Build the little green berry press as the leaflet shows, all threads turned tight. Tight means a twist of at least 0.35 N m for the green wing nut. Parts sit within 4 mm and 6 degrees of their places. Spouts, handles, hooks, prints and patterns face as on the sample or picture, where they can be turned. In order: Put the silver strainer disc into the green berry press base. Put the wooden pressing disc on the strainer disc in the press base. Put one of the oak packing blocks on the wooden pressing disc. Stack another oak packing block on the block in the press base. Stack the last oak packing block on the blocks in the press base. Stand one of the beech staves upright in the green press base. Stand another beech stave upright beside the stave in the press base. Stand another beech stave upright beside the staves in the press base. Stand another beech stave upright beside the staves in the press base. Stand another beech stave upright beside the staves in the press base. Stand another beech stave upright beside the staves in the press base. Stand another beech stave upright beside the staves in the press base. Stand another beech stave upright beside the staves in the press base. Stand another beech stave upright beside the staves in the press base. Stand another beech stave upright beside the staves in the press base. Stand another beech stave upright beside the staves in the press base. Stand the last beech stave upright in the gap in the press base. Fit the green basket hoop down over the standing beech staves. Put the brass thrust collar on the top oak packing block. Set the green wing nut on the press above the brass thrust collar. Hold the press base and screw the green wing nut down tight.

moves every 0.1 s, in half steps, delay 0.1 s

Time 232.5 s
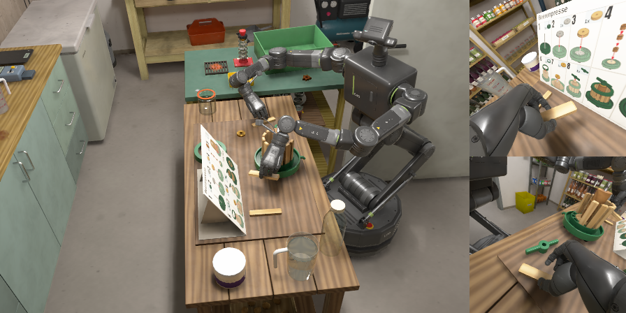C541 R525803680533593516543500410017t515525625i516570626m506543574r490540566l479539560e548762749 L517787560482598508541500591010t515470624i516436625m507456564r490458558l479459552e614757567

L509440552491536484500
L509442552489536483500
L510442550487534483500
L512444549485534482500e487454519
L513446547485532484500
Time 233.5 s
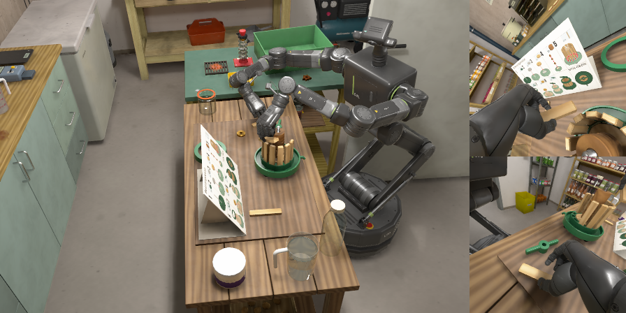C541 R525803680533593516543500410017t515525625i516570626m506543574r490540566l479539560e548762749 L523760584510598483585500553010t515470624i516436625m507456564r490458558l479459552e609738574

L521452543477530488500
L523454542476528489500
L523454542474530491500
L524458540473530492500
L525464538473528492500
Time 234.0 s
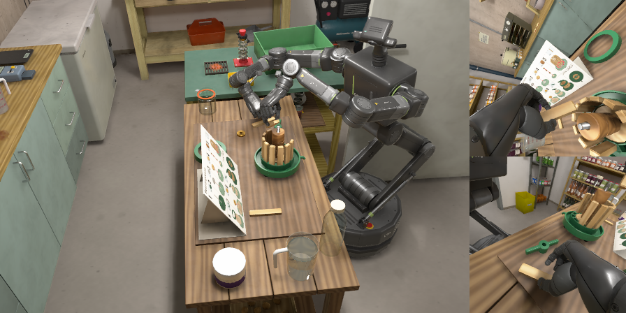C541 R525803680533593516543500410017t515525625i516570626m506543574r490540566l479539560e548762749 L528748594512591459596500528010t515470624i516436625m507456564r490458558l479459552e608731578

L527472537472526494500
L527480537470528494500e505480504
L530490536470528496500e506480500
L530500534471526498500
L530508534470526500500
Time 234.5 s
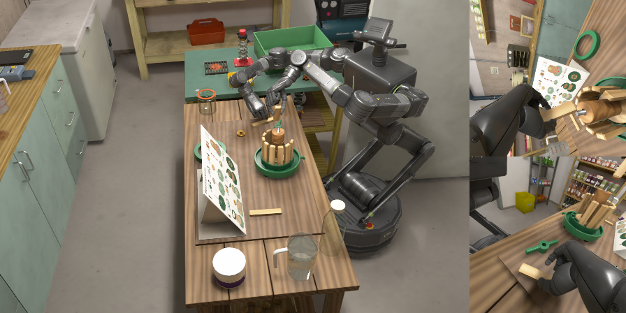C541 R525803680533593515543500410017t515525625i516570626m506543574r490540566l479539560e548762749 L534743602503577436600500504010t515470624i516436625m507456564r490458558l479459552e609725579

L529518532470526500500m500500501l500500501
L531526532470526502500t501493499i501508498
L532536530469526504500t500492498i501509497m500500499r500500499l500500499
L532546528469524504500t500490498i501511497
L533562527470524506500t501489497i502512497m500499498
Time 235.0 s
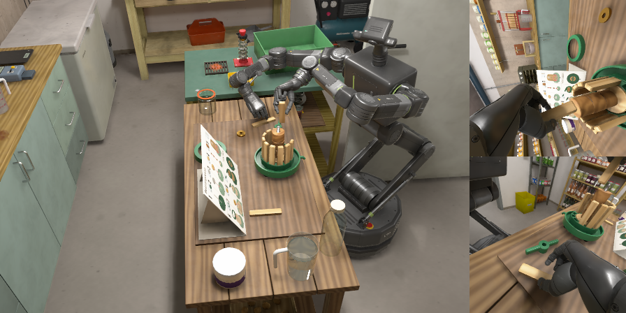C541 R525803680533593516543500410017t515525625i516570626m506543574r490540566l479539560e548762749 L540749610485557419598501482009t515470624i516437625m507456564r490458557l478459552e611725577

L533580527470522506500t501487496i502512496r500499499l500499499
L531600526471522509500t501486496i502513496e489532502
L527606525473522510500
L522604523476520508500t501487496
L511586517481516506500
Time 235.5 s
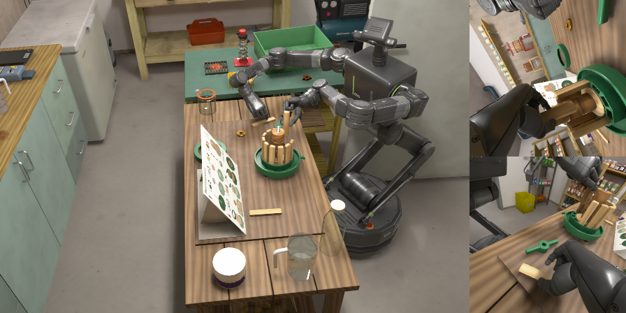C541 R525803680533593516543500410017t515525625i516570626m506543574r490540566l479539560e548762749 L546771616465534413593501463009t515470624i515437625m507455563r490457556l478458551e609732576

L496566511488510504500t501489497i502511497
L485540507492506504500t501490497i501510497
L482520502t501495499i501506499e490508516
L489508502i500505498m500500501l501501501
Lr500501501
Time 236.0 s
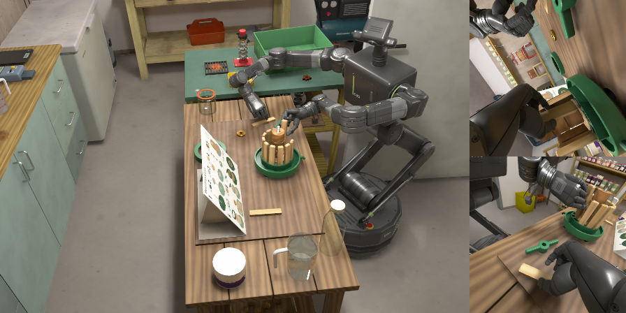C541 R525803680533593516543500410017t515525625i516570626m506543574r490540566l479539560e548762749 L543783618458525413590500457010t515471624i515436625m507455563r490457556l478458551e606740580

L501498498m500501502
hold
L503498499
hold
hold
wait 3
